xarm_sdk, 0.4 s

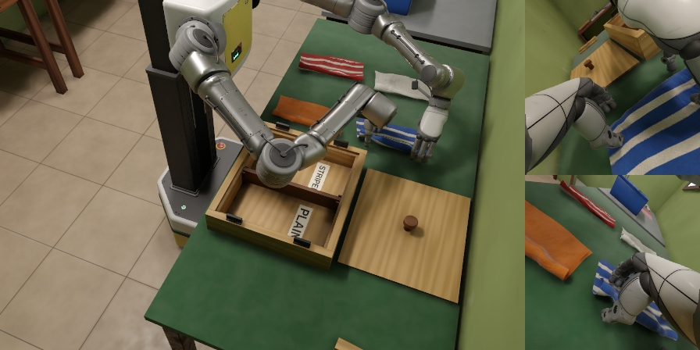R 592 -33 23, 0 0 -100, 0 100 0, 56, tips 13 15 134, 25 87 135, 7 87 135, -11 87 131. L 749 -41 25, 0 0 -100, 1 100 0, 52, tips 13 -17 134, 25 -85 135, 6 -85 135, -11 -85 131. Base. Camera 622 -1118 1064, -22 59 -77, 93 36 1
right.set_servo_cartesian([591.5, -33.5, 22.9, -179.8, -0.2, 179.8])
right.set_gripper_position(455)
right.move_thumb(12.7, 15.1, 134.2)
right.move_index(24.7, 86.7, 135.3)
right.move_middle(6.7, 86.8, 135.0)
right.move_ring(-11.3, 87.2, 131.2)
left.set_servo_cartesian([749.4, -41.3, 24.9, -179.9, 0.1, 179.3])
left.set_gripper_position(426)
left.move_thumb(13.0, -16.6, 133.7)
left.move_index(25.1, -85.0, 135.0)
left.move_middle(6.3, -84.7, 135.0)
left.move_ring(-11.5, -84.9, 131.3)
base.move(0.0, 0.0, 0.0)

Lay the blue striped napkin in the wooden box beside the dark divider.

right.set_servo_cartesian([591.8, -32.4, 25.0, -179.8, -0.2, 179.8])
right.set_gripper_position(458)
right.move_thumb(12.7, 14.8, 134.3)
right.move_index(24.7, 86.8, 135.3)
right.move_middle(6.6, 86.9, 134.9)
right.move_ring(-11.3, 87.4, 131.2)
left.set_servo_cartesian([749.9, -40.0, 27.0, -179.9, 0.1, 179.3])
left.move_thumb(12.9, -16.7, 133.8)
left.move_index(25.3, -85.0, 135.6)
left.move_middle(6.2, -84.6, 135.0)
left.move_ring(-11.4, -84.7, 131.3)
base.move(0.0, -0.1, 0.0)
